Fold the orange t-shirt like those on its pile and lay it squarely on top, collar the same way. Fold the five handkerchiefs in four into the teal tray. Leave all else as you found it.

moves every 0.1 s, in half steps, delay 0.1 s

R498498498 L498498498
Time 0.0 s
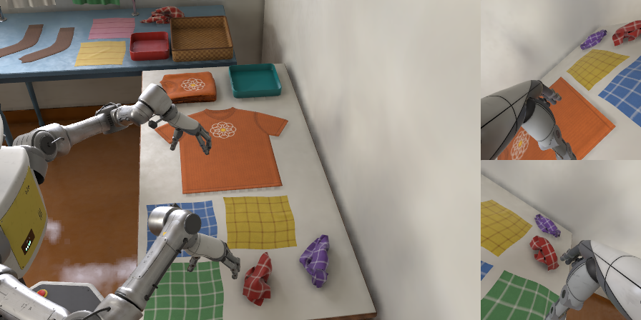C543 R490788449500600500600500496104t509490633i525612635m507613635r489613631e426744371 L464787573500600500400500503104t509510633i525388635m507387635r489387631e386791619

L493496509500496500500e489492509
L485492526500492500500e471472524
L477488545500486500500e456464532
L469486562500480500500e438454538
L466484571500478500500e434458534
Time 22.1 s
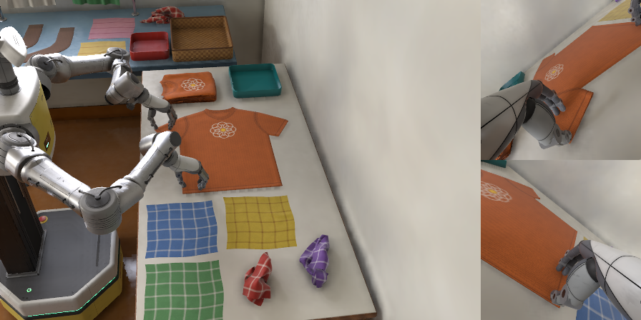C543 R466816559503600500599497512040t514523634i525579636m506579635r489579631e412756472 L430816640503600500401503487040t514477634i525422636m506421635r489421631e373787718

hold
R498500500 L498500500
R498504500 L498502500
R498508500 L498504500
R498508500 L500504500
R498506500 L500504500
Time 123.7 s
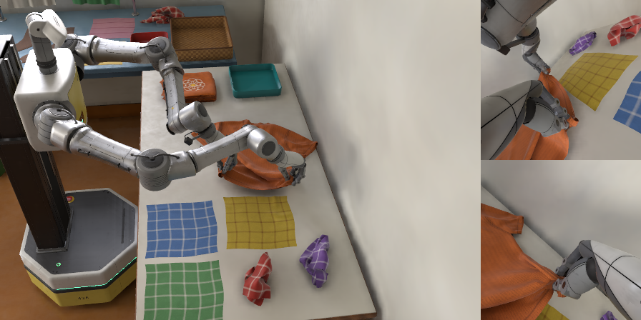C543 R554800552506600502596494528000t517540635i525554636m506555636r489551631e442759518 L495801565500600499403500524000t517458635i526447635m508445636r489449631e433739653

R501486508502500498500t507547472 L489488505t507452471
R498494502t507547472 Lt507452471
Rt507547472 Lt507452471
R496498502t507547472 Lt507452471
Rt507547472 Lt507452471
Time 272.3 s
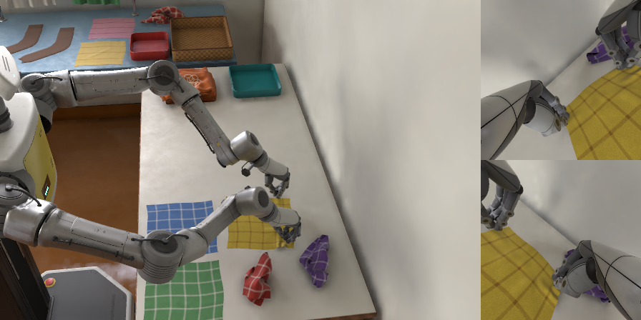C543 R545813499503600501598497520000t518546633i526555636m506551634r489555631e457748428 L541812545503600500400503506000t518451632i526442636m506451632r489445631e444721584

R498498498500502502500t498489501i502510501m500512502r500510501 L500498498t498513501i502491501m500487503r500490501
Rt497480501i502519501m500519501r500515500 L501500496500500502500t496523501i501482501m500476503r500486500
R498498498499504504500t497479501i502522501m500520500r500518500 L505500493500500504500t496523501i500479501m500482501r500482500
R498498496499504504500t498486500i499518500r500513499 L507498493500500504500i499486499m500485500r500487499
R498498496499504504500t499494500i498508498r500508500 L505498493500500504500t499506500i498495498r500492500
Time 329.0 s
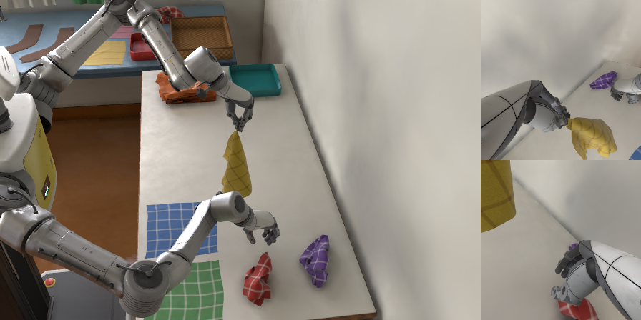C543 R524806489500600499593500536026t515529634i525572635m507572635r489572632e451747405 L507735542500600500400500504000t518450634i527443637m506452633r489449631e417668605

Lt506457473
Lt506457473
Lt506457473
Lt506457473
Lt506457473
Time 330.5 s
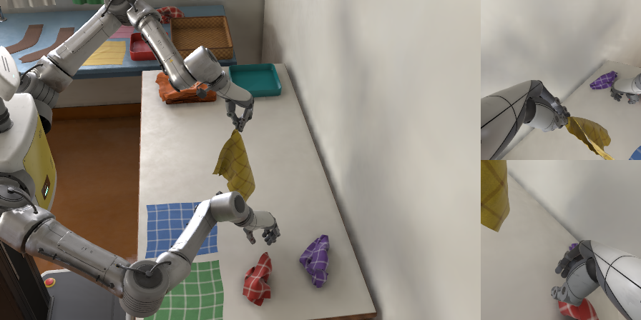C543 R524806489500600499593500536026t515529634i525572635m507572635r489572632e451747405 L507735542500600500400500504000t519450634i528443637m506452633r489449631e417668605

Lt506458473
Lt506458473
Lt506458473
Lt506458473
Lt506458473
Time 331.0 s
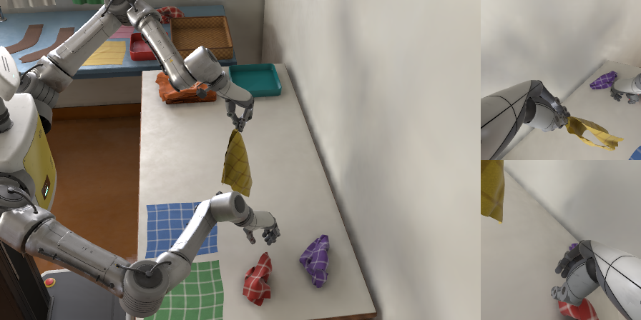C543 R524806489500600499593500536026t515529634i525572635m507572635r489572632e451747405 L507735542500600500400500504000t519449634i528443637m506452634r489449631e417668605

Lt506458473
Lt506458473
Lt506458473
Lt506458473
Lt506458473
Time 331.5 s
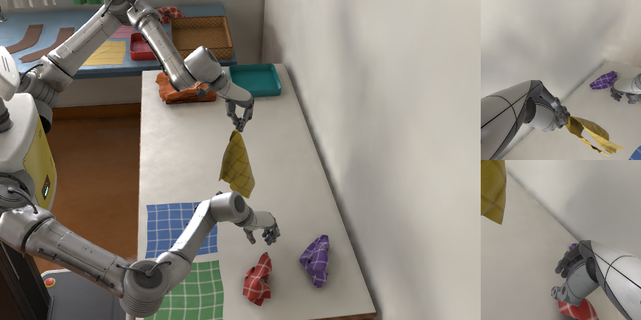C543 R524806489500600500593500536026t515529634i525572635m507572635r489572632e451747405 L507735542500600500400500504000t519449634i528443637m506452634r489449631e417668605

Lt506459473
Lt506459473
Lt506459473
Lt506459473
Lt506459473
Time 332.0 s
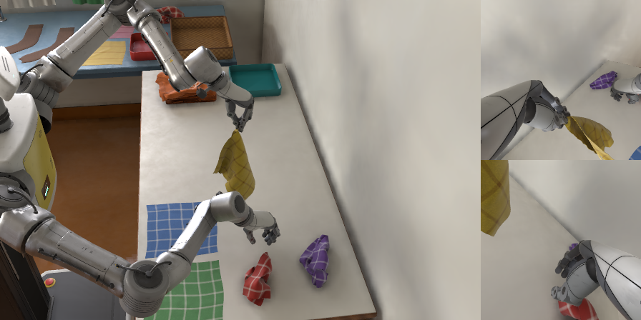C543 R524806489500600499593500536026t515529634i525572635m507572635r489572632e451747405 L507735542500600500400500504000t519449633i528442637m506453633r489449631e417668605

Lt506459473
Lt506459473
Lt506459473m500502499
Lt506459473
Lt506459473
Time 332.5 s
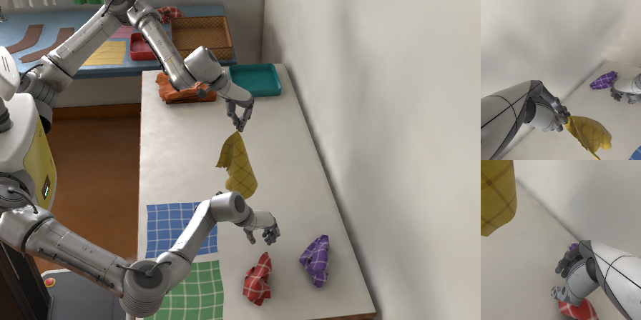C543 R524806489500600499593500536026t515529634i525572635m507572635r489572632e451747405 L507735542500600500400500504000t519448633i528442637m505460629r489449631e417668605

Lt506459473
Lt506459473
Lt506459473
Lt506459473
Lt506459473
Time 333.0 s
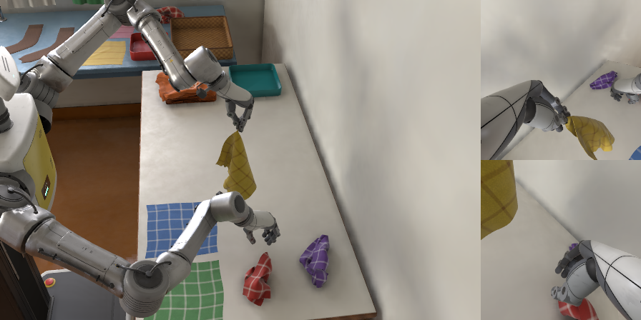C543 R524806489500600499593500536026t515529634i525572635m507572635r489572632e451747405 L507735542500600500400500504000t519448633i528442637m505460629r489449631e417668605

Lt506459473
Lt506459473
Lt506459473
Lt506459473
Lt506459473
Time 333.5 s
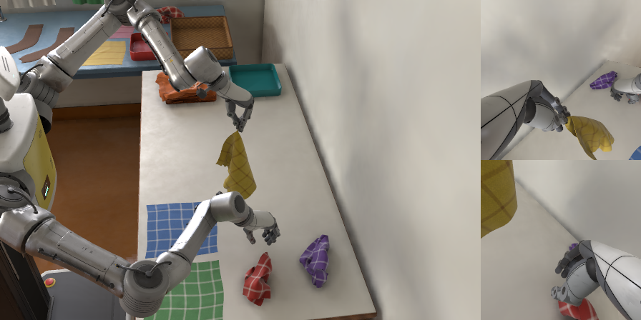C543 R524806489500600499593500536026t515529634i525572635m507572635r489572632e451747405 L507735542500600500400500504000t519448633i528442637m505460629r489449631e417668605

Lt506459473
Lt506459473
Lt506459473
Lt506459473
Lt506459473
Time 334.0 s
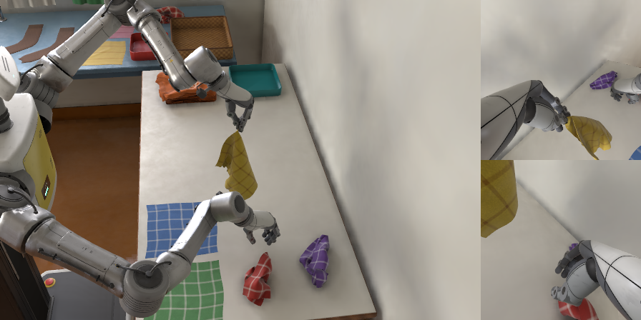C543 R524806489500600499593500536026t515529634i525572635m507572635r489572632e451747405 L507735542500600500400500504000t519448633i528442637m505460629r489449631e417668605

Lt506459473
Lt506459473
Lt506459473
Lt506459473
Lt506459473
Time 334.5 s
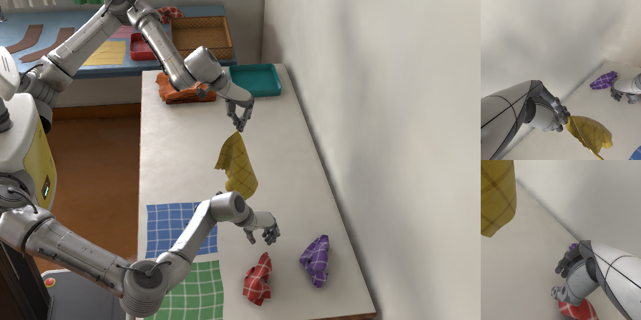C543 R524806489500600499593500536026t515529634i525572635m507572635r489572632e451747405 L507735542500600500400500504000t519448633i528442637m505460629r489449631e417668605

Lt506459473
Lt506459473
L494504501500496500500t506459473
L490510503500490500500t506459473
L489518507500482500500t506459473
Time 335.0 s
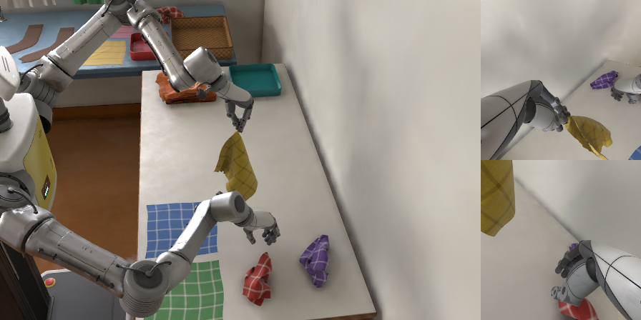C543 R524806489500600500593500536026t515529634i525572635m507572635r489572632e451747405 L506736542500600500400500500000t519448633i528442637m505460629r489449631e417668605

L489524511500478500500t506459473
L494526513500480500500t506459473
L498522514500484500500t506459473
L502520518502490500500t506460473
L505518522502492500500t506460474
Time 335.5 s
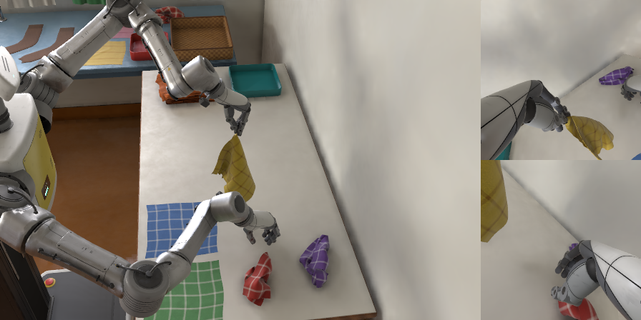C543 R524806489500600500593500536026t515529634i525572635m507572635r489572632e451747405 L505742546500600500401500485000t519448633i528442637m505460629r489449631e418670605

L509518525500492500500t506460474
L511516527500492498500t506460474
L511514527500492498500t506460474
L511514527500492500500t506460474e508510499
L511516527500492500500t506460474e510510497
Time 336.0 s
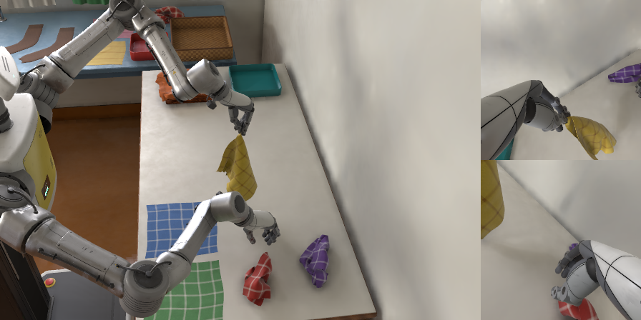C543 R524806489500600499593500536026t515529634i525572635m507572635r489572632e451747405 L509747553500600500403500477000t519448633i528442637m505460629r489449631e419673607

L511516525500492500500t506460474
L511516523t506460474
L511516521t506460474
L511518523t506460474
L511518523t506460474
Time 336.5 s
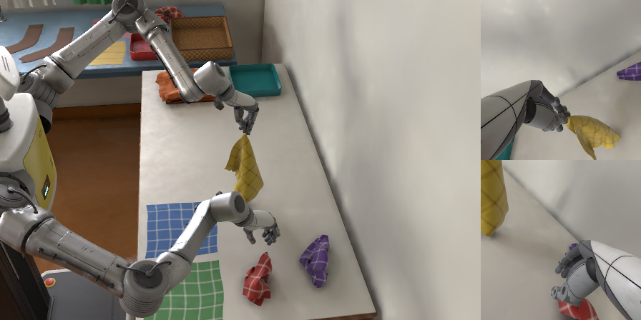C543 R524806489500600499593500536026t515529634i525572635m507572635r489572632e451747405 L513752559499600500404499473000t519448633i528442637m505460629r489449631e420676608

L509518523500500498500t506460474
L509518523t506460474
L511516521t506460474
L511518521t506460474
L511518521t506460474
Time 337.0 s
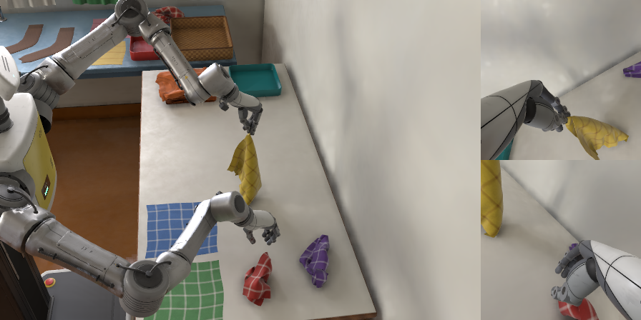C543 R524806489500600499593500536026t515529634i525572635m507572635r489572632e451747405 L516757565500600500404500473000t519448633i528442637m505460629r489449631e421680610

L511518521t506460474
L508516517t506460474
L506512513t506460474
L503504508t506460474
Lt506460474
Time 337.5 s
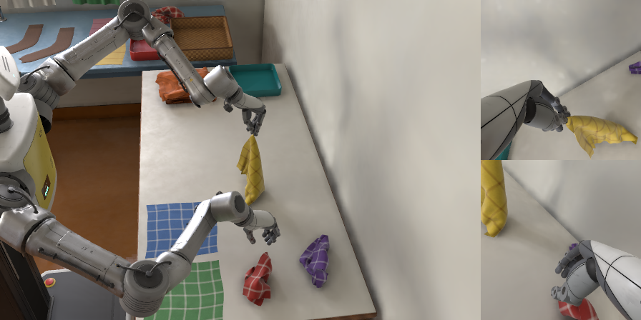C543 R524806489500600499593500536026t515529634i525572635m507572635r489572632e451747405 L519762570500600500404500473000t519448633i528442637m505460629r489449631e422684611

Lt506460474
Lt506460474
Lt506460474
Lt506460474
Lt506460474
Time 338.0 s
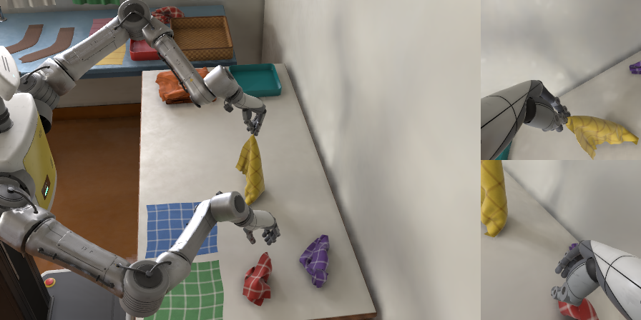C543 R524806489500600499593500536026t515529634i525572635m507572635r489572632e451747405 L519762570500600500404500473000t519448633i528442637m505460629r489449631e422684612

Lt506460474
Lt506460474
Lt506460474
Lt506460474
Lt506460474
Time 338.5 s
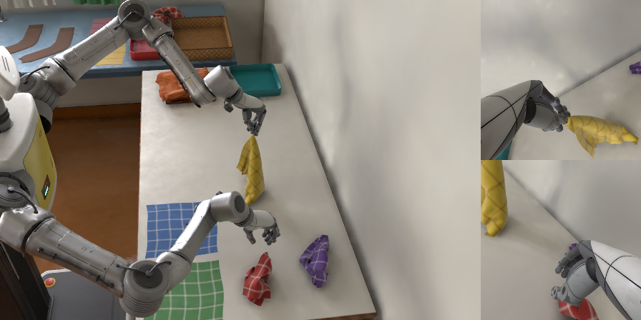C543 R524806489500600499593500536026t515529634i525572635m507572635r489572632e451747405 L519762570500600500404500473000t519448633i528442637m505460629r489449631e422684612

Lt506460474
Lt506460474
Lt506460474
Lt506460474
Lt506460474
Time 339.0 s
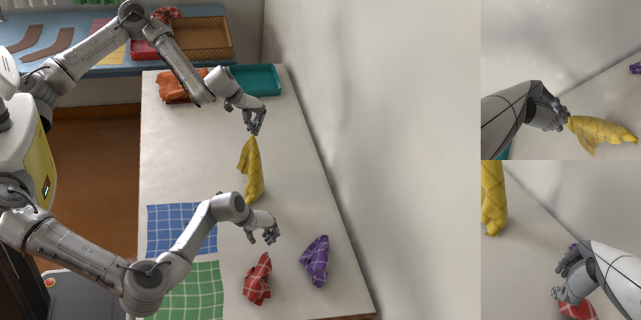C543 R524806489500600499593500536026t515529634i525572635m507572635r489572632e451747405 L519762570500600500404500473000t519448633i528442637m505460629r489449631e422684612

Lt506460474
Lt506460474
R496494500502500500500 L496498502t506460474
R493486505504500501500 L491498511500498500500t506460474e500498498
R487478510508500503500 L484498518t506460474
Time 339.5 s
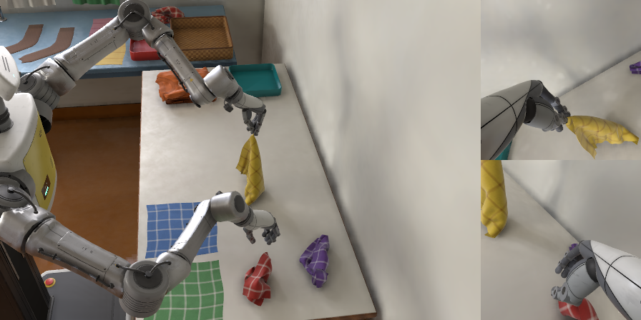C543 R524805490500600501593500536026t515529634i525572635m507572635r489572632e451747405 L519762571500600500404500473000t519448633i528442637m505460629r489449631e422684612

R482470514511502505500 L477498525500496500500t505461474
R478466517513504504500 L473498525500494500500t505461474
R476470519515502504500 L470498518t505461474
R474476519513502504500 L468498506500498500500t505461474
R472482522513504504500 L466498500500496502500t505461474
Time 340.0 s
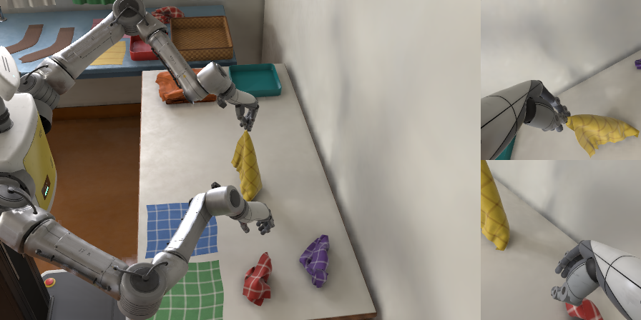C543 R518797495496599513594500534026t515530634i525572635m507572635r489572632e450746403 L512762576500600500405500470000t519447633i529442637m505460629r489449631e416683618

R468486522513504504500e498504498 L464498500t505461474
R466488522513504504500 L462498501500498500500t505461474
R465488524513504504500 L460498501500498500500t505461474
R463490525511504505500 L458498501t505461474e485492510
R462492523511504505500 L460498499500498502500t505461474
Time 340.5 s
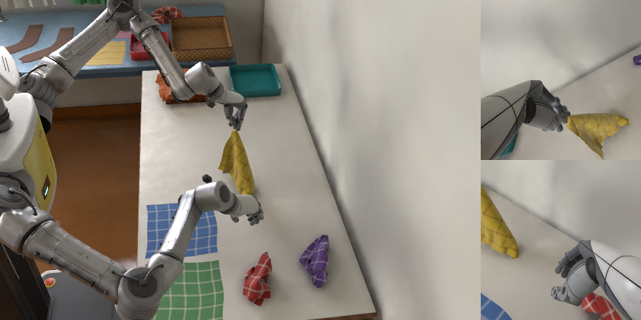C543 R509794502493597524595500530026t515529634i525572635m507572635r489572632e449749401 L502762577500600500406500467000t519447633i529442637m505460629r489449631e411681622

R462494523512504503500 L462498499t505461474
R465496524512502503500 L462500499500498500500t505461474
R465498524511502505500 L462498499t505461474
R465498524511504505500 L461498497t505461474
R463498525510504503500 L461498497t505461474
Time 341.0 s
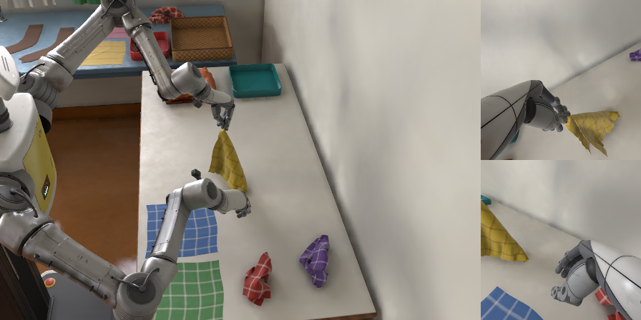C543 R500793509490594534596500527026t515530634i525572635m507572635r489572632e448753401 L493762576500600500406500466000t519447633i529442637m505460629r489449631e406680625

R465500524508502501500 L463498494t505461474
R465500524508502501500 L463498492t505461474e489494505
R465502524508502503500 L463498492t505461474e489494505
R465502526510502503500 L463500492t505461474e489496505
R465502526510502503500 L463498492t505461474
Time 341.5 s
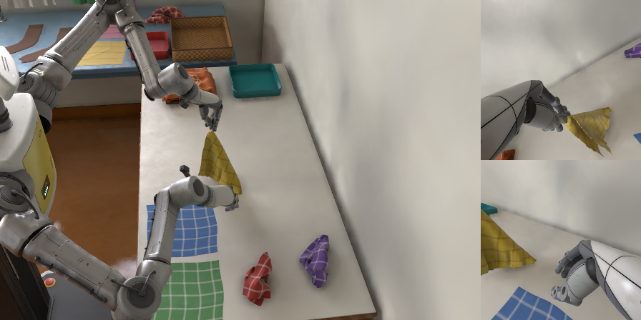C543 R491793516490590542597500524026t515530634i525572635m507572635r489572632e446760403 L483762575500600500406500466000t519447633i529441637m505460629r489449631e402679629

R465504524508502503500e496522513 L463498490t505461474
R469502524508502501500e496520513 L465498490t505461474
R472504520506502501500 L471498492t505461474
R481502512504502501500 L479498494t505461474
R491500505 Lt505461474
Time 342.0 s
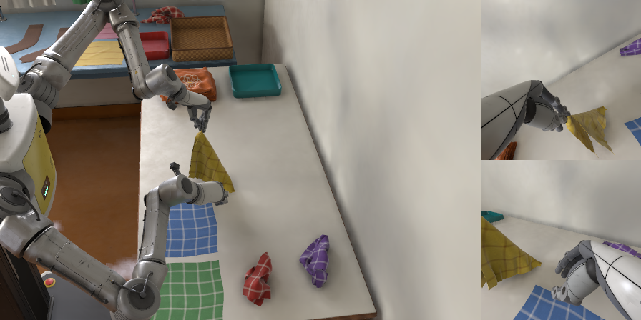C543 R483795523489587548597500522026t515530634i525572635m507572635r489572632e444767407 L474762573500600500406500466000t519447633i529441637m505460629r489449631e398679631

Lt505461474
Lt505461474
Lt505461474
Lt505461474
Lt505461474
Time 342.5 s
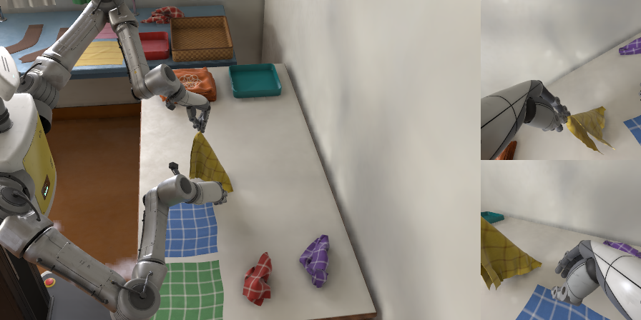C543 R483795523489587549598500522026t515530634i525572635m507572635r489572632e444768407 L474762573500600500406500466000t519447633i529441637m505460629r489449631e398679631

L498498496t505461474
Lt505461474
Lt505461474
Lt505461474
Lt505461474
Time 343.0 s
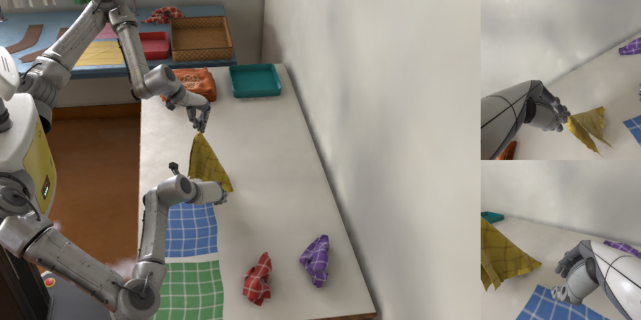C543 R483795523489587549598500522026t515530634i525572635m507572635r489572632e444768407 L474762573500600500406500466000t519447633i529441637m505460629r489449631e398679631

Lt505461474
Lt505461474
Lt505461474
Lt505461474
Lt505461474
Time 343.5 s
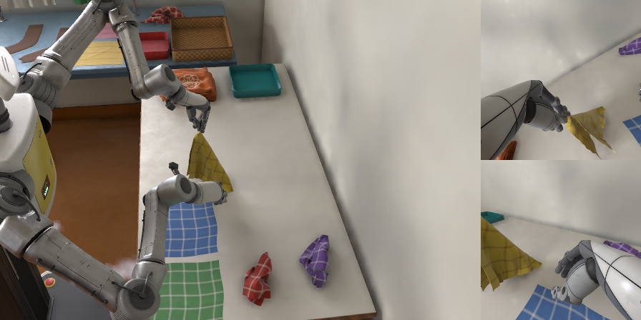C543 R483795523489587549598500522026t515530634i525572635m507572635r489572632e444768407 L474762573500600500406500466000t519447633i529441637m505460629r489449631e398679631

Lt505461474
Lt505461474
Lt505461474
Lt505461474
Lt505461474
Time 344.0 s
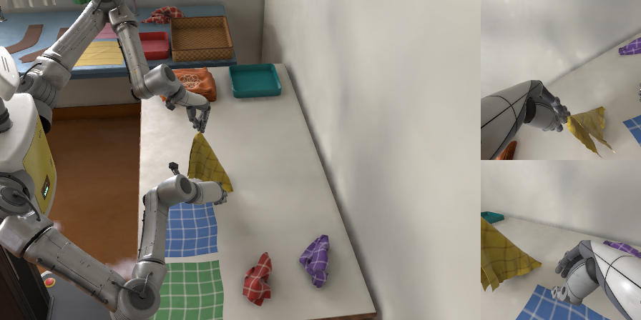C543 R483795523489587549598500522026t515530634i525572635m507572635r489572632e444768407 L474762573500600500406500466000t519447633i529441637m505460629r489449631e398679631

Lt505461474
Lt505461474
Lt505461474
Lt505461474
Rt500499500r500501500 Lt505461474
R494498503502504500500i500501500m500501500 Lt505461474
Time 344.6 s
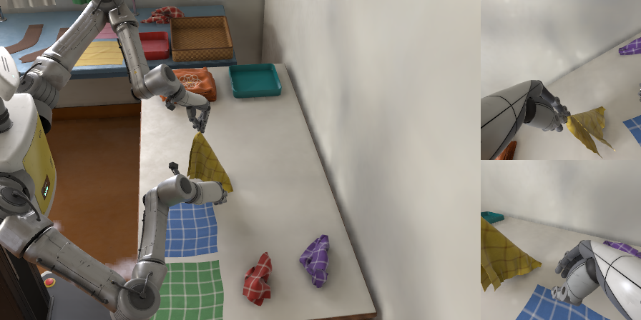C543 R483795523489587549598500522026t515529634i525572635m507572635r489572632e444768407 L474762573500600500406500466000t519447633i529441637m505460629r489449631e398679631

R485498506504508500500 Lt505461474
R477500511508514499500 Lt505461474
R470500518510518501500 Lt505461474
R468500522510522501500 Lt505461474
R467502524510522501500 Lt505461474
